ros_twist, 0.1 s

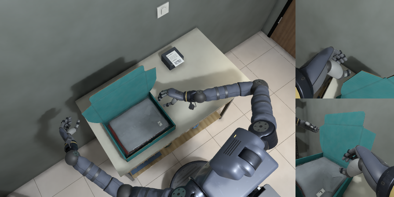R 551 -45 1024, 25 68 -69, 83 22 52, 27, tips 15 26 125, 21 68 126, 4 68 126, -13 69 122, -27 70 109. L 734 418 1126, 53 -76 -37, -82 -57 0, 34, tips 15 -23 125, 21 -71 125, 4 -72 125, -12 -72 122, -28 -74 109. Base. Camera 102 300 2336, 36 -20 -91, -61 -79 -6

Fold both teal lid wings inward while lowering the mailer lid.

right_twist: {linear: {x: 0.093, y: -0.188, z: 0.083}, angular: {x: 0.63, y: 0.40, z: -0.79}}
right_gripper: {position: 0.031}
right_thumb: {thumb_x: 0.000, thumb_y: -0.012, thumb_z: 0.000}
right_index: {index_x: 0.000, index_y: 0.011, index_z: 0.000}
right_middle: {middle_x: 0.000, middle_y: 0.000, middle_z: 0.000}
right_ring: {ring_x: 0.000, ring_y: 0.000, ring_z: 0.000}
right_little: {little_x: 0.000, little_y: 0.000, little_z: 0.000}
left_twist: {linear: {x: 0.000, y: 0.000, z: 0.000}, angular: {x: 0.00, y: 0.00, z: 0.00}}
left_gripper: {position: 0.034}
left_thumb: {thumb_x: 0.000, thumb_y: 0.000, thumb_z: 0.000}
left_index: {index_x: 0.000, index_y: 0.000, index_z: 0.000}
left_middle: {middle_x: 0.000, middle_y: 0.000, middle_z: 0.000}
left_ring: {ring_x: 0.000, ring_y: 0.000, ring_z: 0.000}
left_little: {little_x: 0.000, little_y: 0.000, little_z: 0.000}
cmd_vel: {linear: {x: 0.000, y: 0.000}, angular: {z: 0.00}}
